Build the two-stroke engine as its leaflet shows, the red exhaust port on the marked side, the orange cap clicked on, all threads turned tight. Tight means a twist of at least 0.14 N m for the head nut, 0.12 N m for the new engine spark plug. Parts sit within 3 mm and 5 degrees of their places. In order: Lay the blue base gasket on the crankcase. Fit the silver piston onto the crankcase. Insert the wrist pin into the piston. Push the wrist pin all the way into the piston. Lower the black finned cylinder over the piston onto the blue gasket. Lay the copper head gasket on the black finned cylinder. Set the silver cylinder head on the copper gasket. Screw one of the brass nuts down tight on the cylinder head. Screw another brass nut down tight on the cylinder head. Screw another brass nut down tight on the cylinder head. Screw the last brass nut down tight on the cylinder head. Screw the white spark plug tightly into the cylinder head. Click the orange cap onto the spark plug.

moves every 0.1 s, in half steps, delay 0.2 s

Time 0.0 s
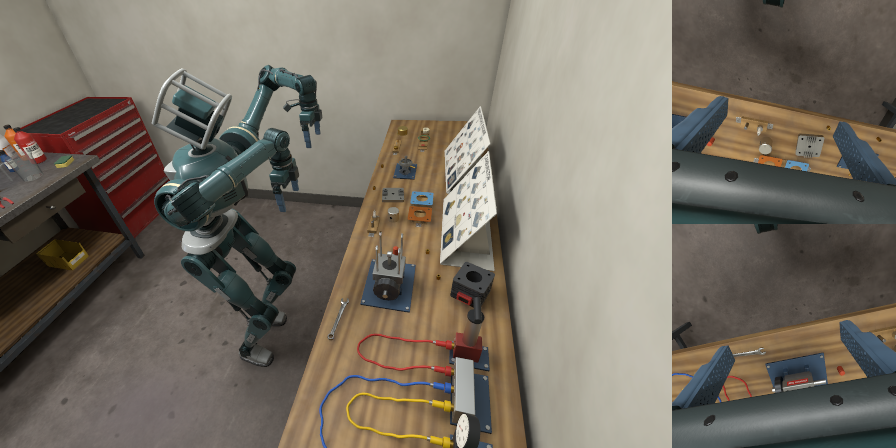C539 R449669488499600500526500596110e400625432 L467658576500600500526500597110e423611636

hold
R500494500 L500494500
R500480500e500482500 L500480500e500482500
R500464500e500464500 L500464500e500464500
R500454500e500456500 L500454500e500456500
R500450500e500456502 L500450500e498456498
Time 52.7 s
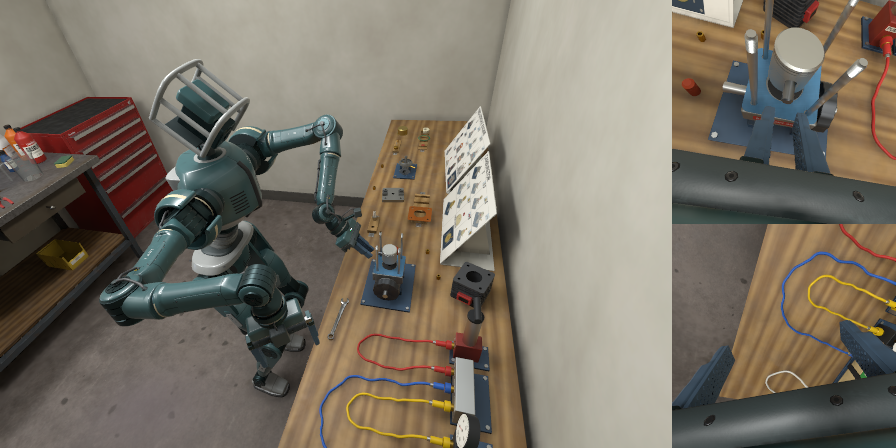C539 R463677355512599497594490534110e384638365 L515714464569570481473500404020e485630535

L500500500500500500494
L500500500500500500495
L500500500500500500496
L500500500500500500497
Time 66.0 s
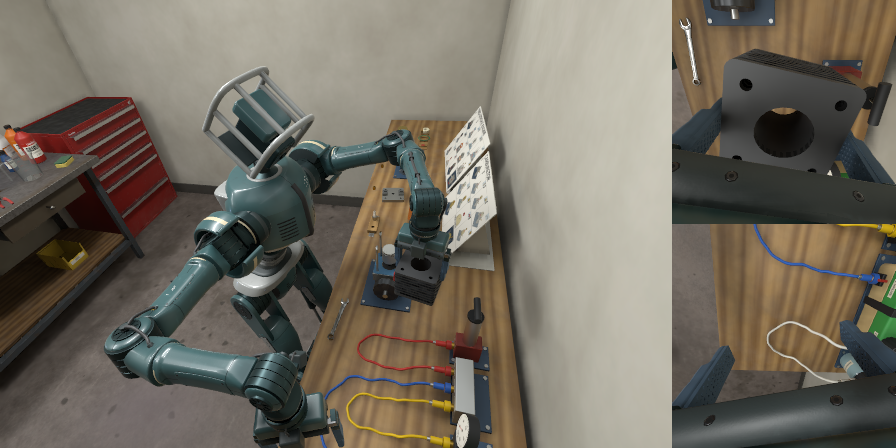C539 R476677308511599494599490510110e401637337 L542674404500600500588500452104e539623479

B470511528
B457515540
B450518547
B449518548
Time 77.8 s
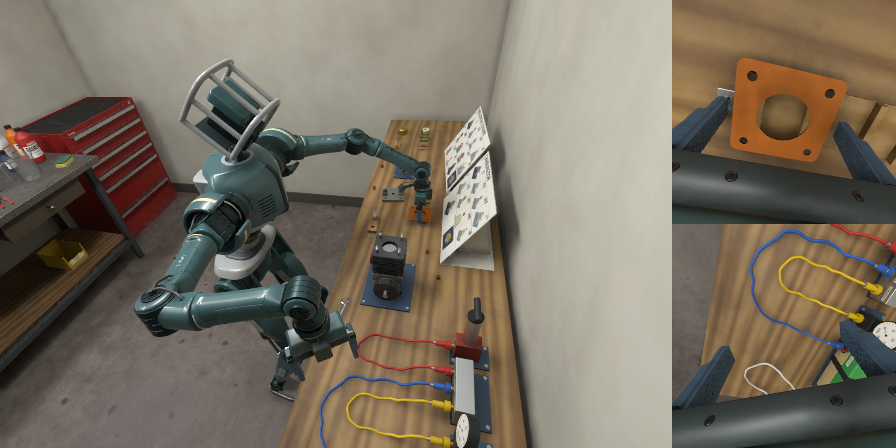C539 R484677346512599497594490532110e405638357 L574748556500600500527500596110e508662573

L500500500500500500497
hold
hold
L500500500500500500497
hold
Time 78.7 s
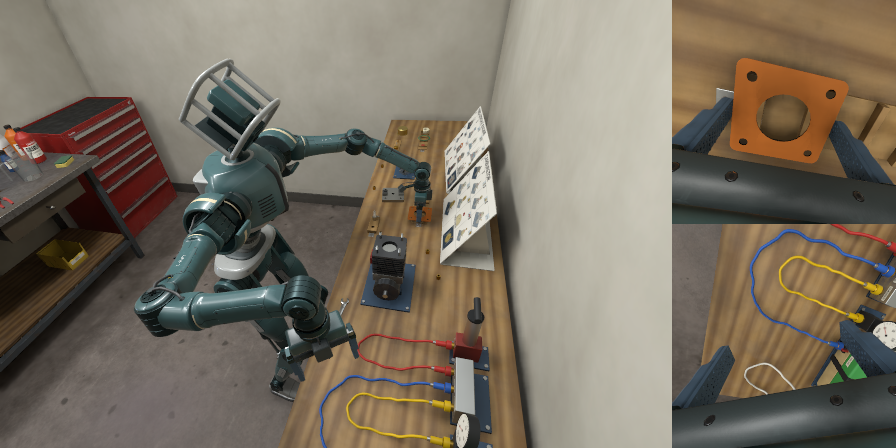C539 R484677346512599497594490532110e405638357 L574748556500600500527500596101e508662573

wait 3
L500494500
L499486498
L498464494e499470511
L495442489
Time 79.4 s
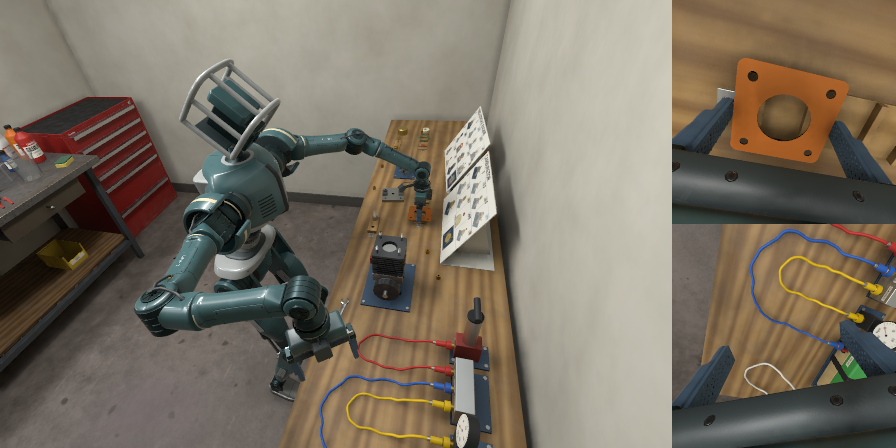C539 R484677346512599497594490532110e405638357 L574746556500600500527500596100e508661574

L488420474
L481404457
L473398437
L467402422e500444500
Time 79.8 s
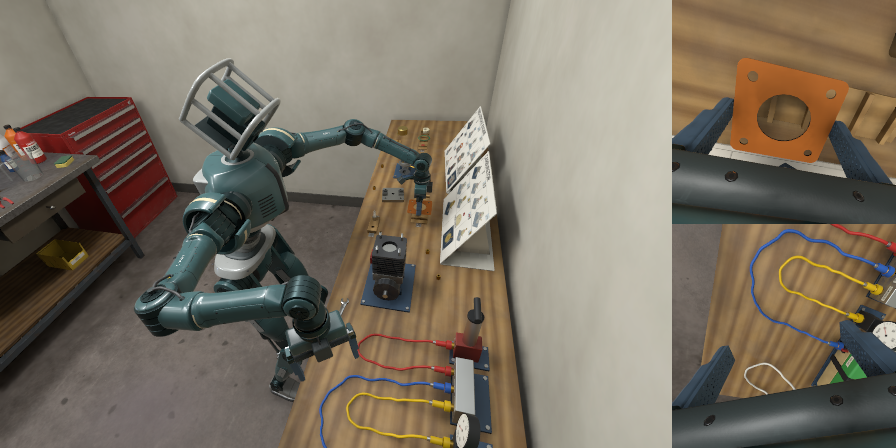C539 R484677346512599497594490532110e405637357 L572730550500600501527499596100e506651579

L464408411e501446489
L459416402e505454480
L455424396e508462471
L456428392e511462459
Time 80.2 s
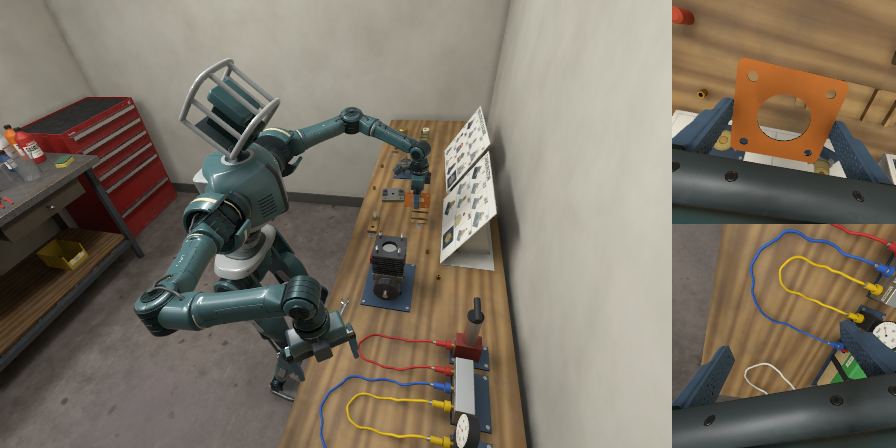C539 R484677346512599497594490532110e405637357 L566712534501600501527499596100e506642578

L454436391e513464450
L453440387e514464440
L453448387
L451452383
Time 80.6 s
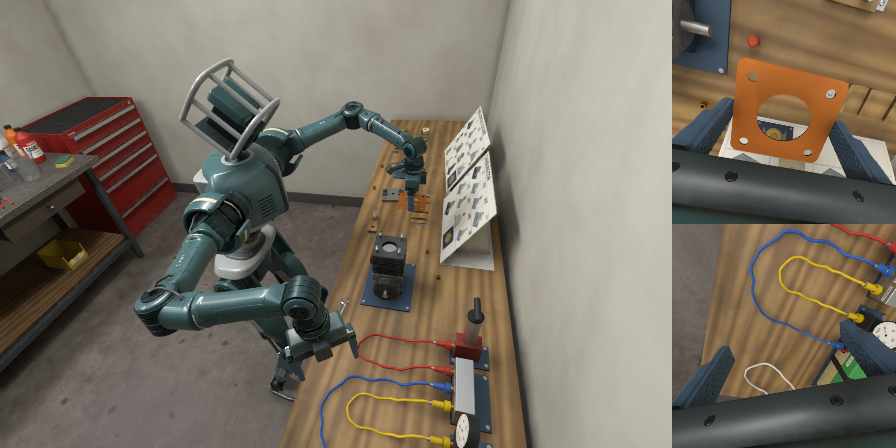C539 R484677346512599497594490532110e405637357 L556697511501600501527499596100e508633570

L451462383
L450470379e505478409
L451484381e501484404
L453498389e499496409
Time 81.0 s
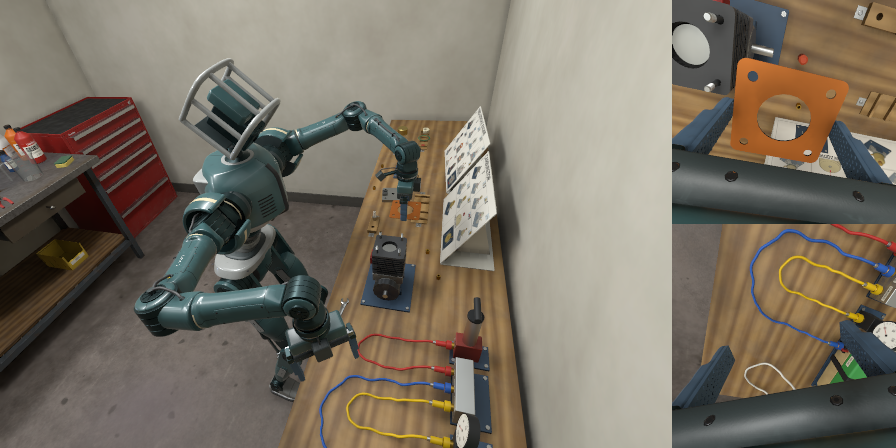C539 R484677346512599497594490532110e405637357 L545688485501600501527499596100e511628555

L461516409e497508426
L472528431e497514440
L484530461
L493524483500500500500
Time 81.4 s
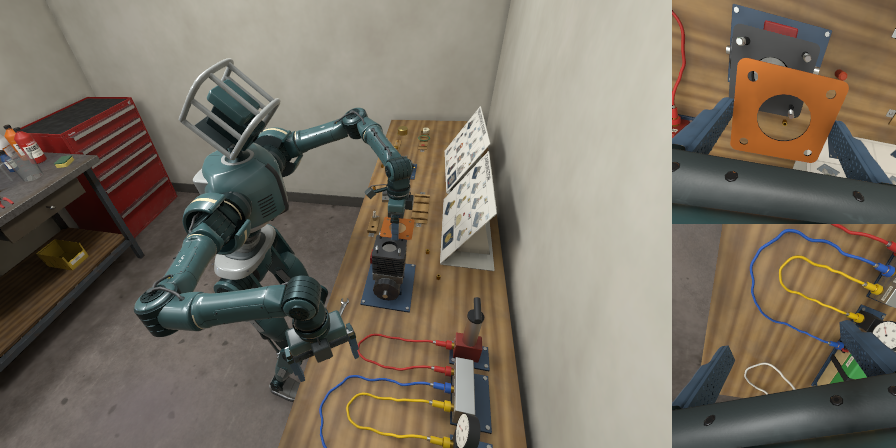C539 R484677346512599497594490532110e405637357 L536688463501600501527499596100e510626535

L499512496
L499504498
hold
hold
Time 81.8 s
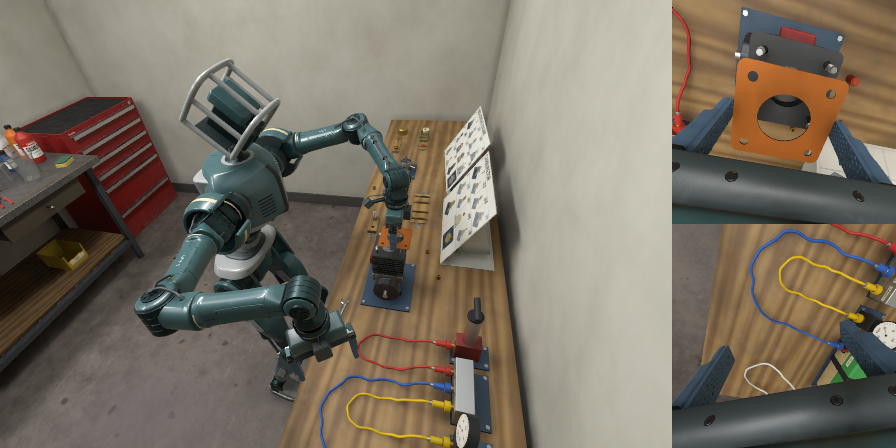C539 R484677346512599497594490532110e405638357 L534693459501600501527499596100e510629530

L495500504
L489504505
L483506505
L479508506
L485510506
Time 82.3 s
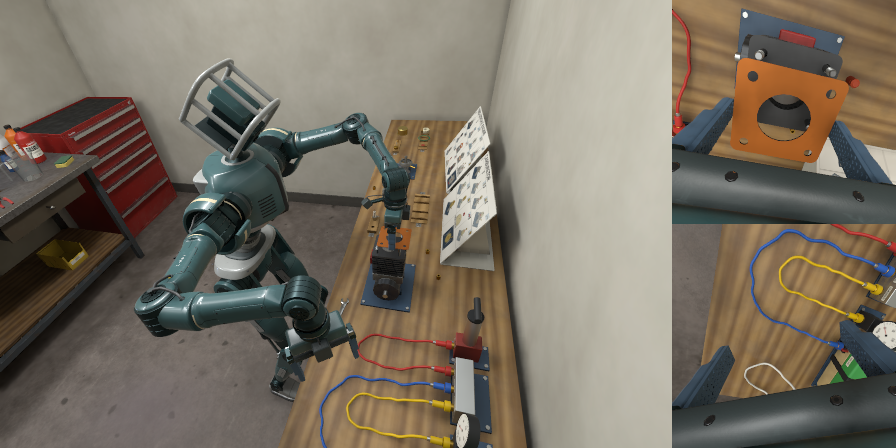C539 R484677346512599497594490532110e405638357 L533693460501600501527499596100e510629531

L493512504
L498514501
L498514501
L498516501
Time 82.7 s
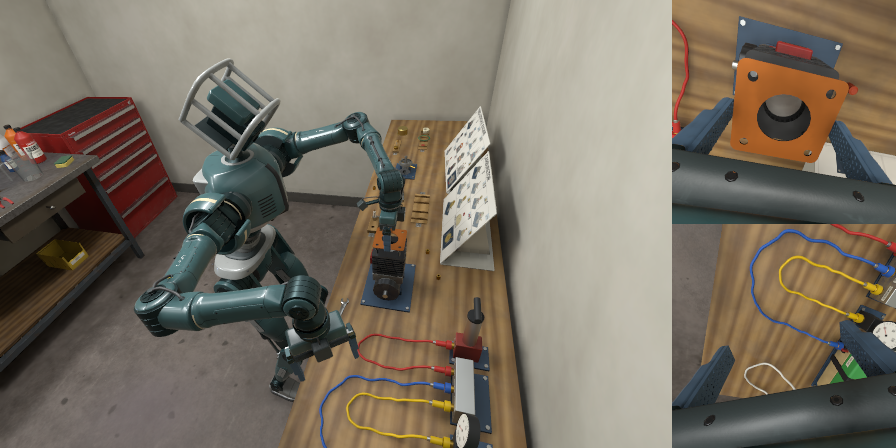C539 R484677346512599497594490532110e405638357 L530695461501600501527499596100e511629533

L500518500
L500522500
L499522498
L500518500
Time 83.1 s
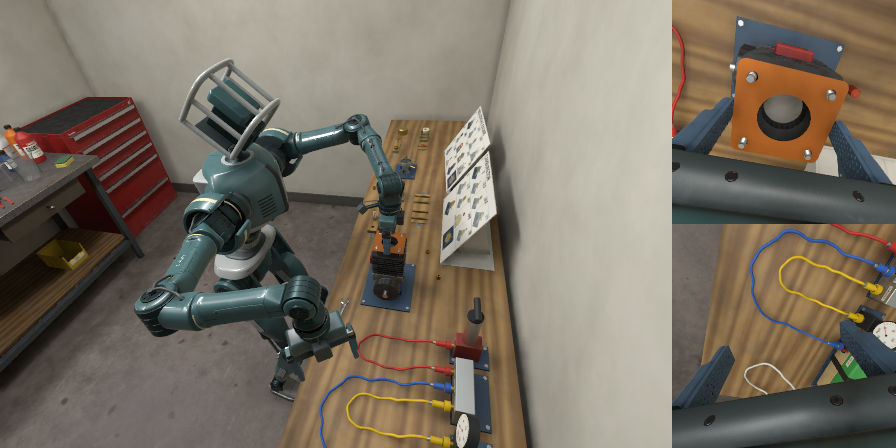C539 R484677346512599497594490532110e405638357 L530700461501600501527499596100e512632533

L500510500e499498498
L500504500
hold
hold
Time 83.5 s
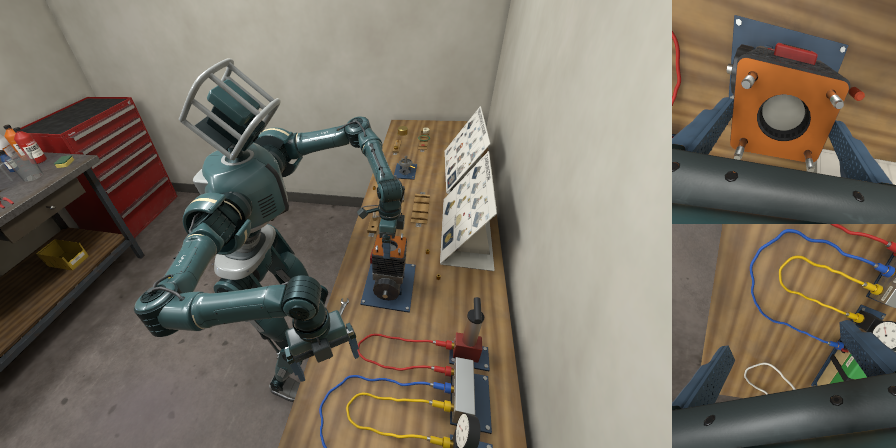C539 R484677346512599497594490532110e405637357 L530703461500600501527499596100e512633532

hold
L500500500500498500510
hold
hold
hold
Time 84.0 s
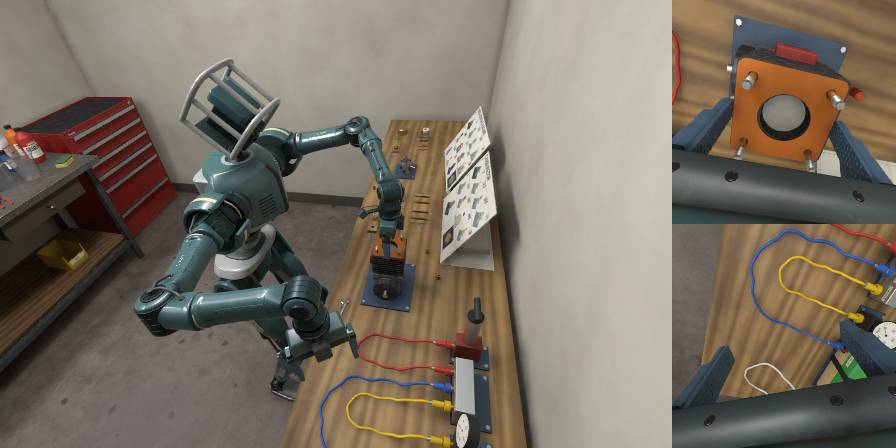C539 R484677346512599497594490532110e405637357 L530703461501600501526499597109e512633532

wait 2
L500488500
L501472502
L502452508
L503440518
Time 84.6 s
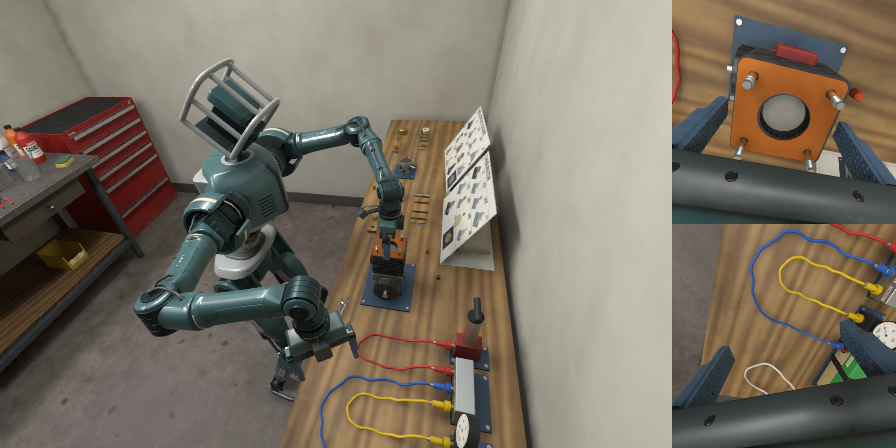C539 R484677346512599497594490532110e405637357 L529702461500600501526499597110e512632532

L506438544
L510452572e495470570
L516474599498498501500e494480593
L520496619e491494611
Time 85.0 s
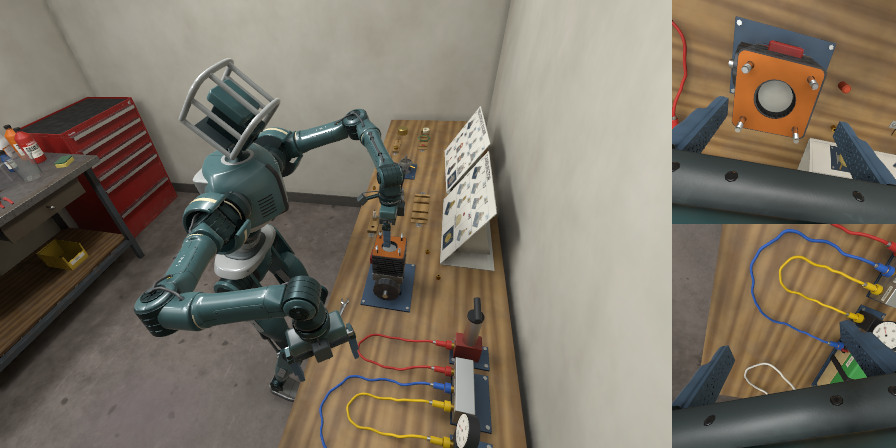C539 R484677346512599497594490532110e405637357 L530690465501600501526499597110e511627538

L520512627500496500500
L518522628
L518528626502496501500
L520534627e466520597
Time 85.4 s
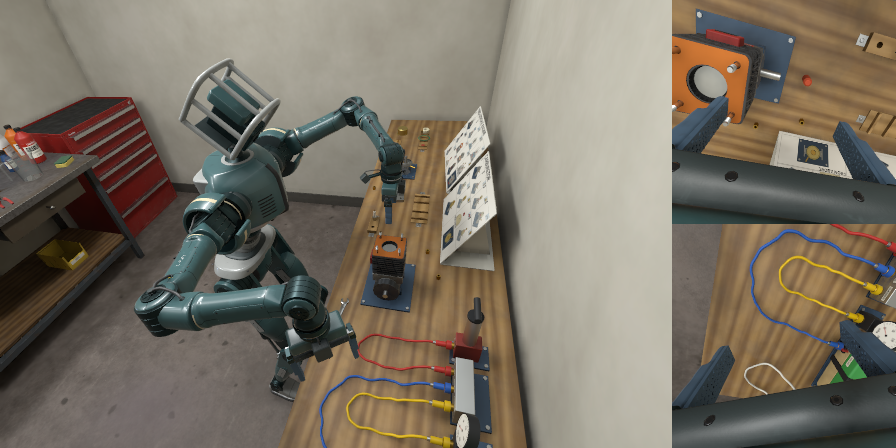C539 R484677346512599497594490532110e405638357 L535689493501600500524500597110e507626567

L520538627500496500500
L520538627
L520542625500496500500
L519544624
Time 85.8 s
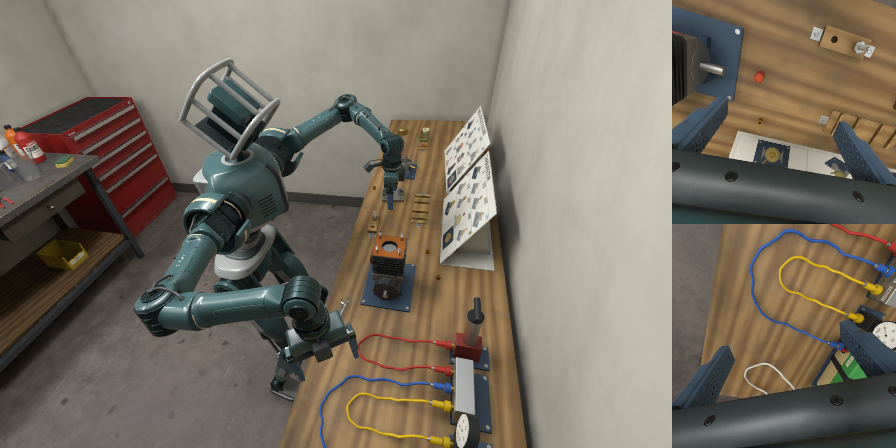C539 R484677346512599497594490532110e405638357 L539695517501600500522500598110e501630583

L521544621502498499500e454526557
L521546623502496499500e452522551
L521550623
L519554622500496500500
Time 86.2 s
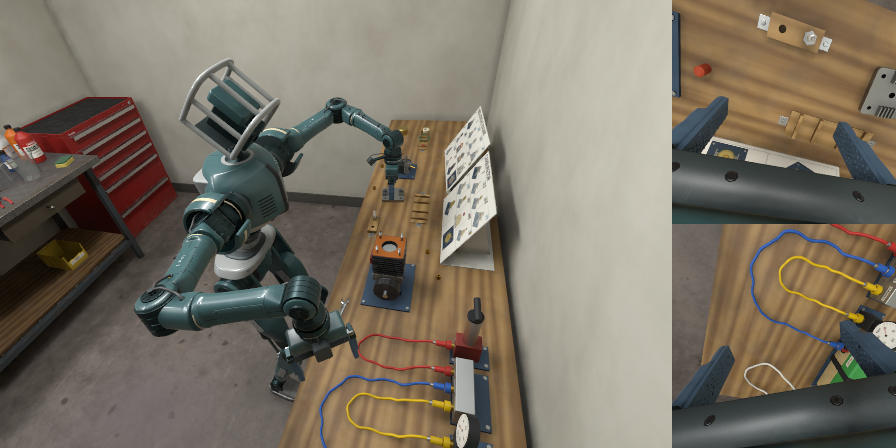C539 R484677346512599497594490532110e405637357 L543705545500600500520500598110e491638599

L518556620
L519556617500496500500
L518560613
L517562603502498499500e498510501
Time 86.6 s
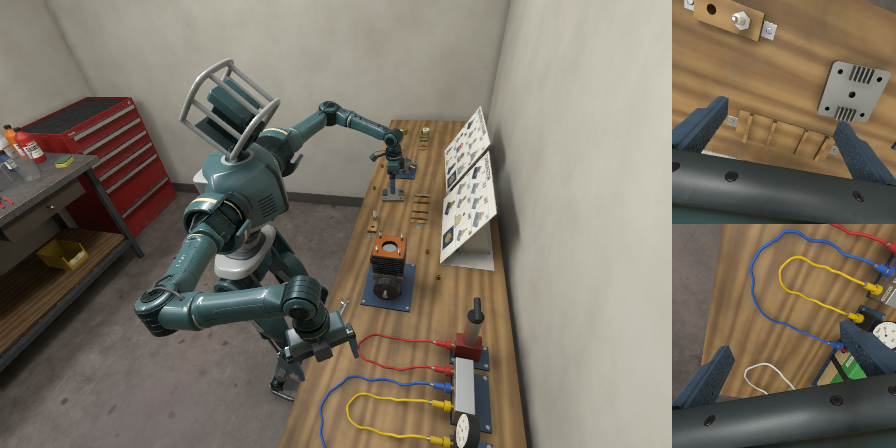C539 R484677346512599497594490532110e405638357 L547716571500600499517501598110e482645607

L515560587502498499500
L512550563501498498500
L507538538
L504524520
